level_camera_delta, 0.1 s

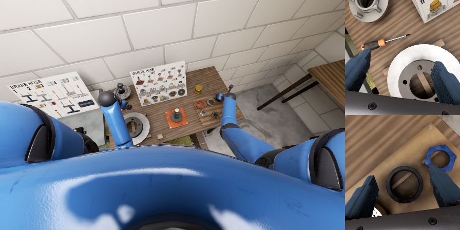R 422 858 546, 13 82 56, 97 1 -23, 80. L -320 650 364, -12 91 41, 89 28 -36, 94. Base. Camera 897, 0 92 40, 100 0 0

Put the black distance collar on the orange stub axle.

R500508500500500500500 L500500500
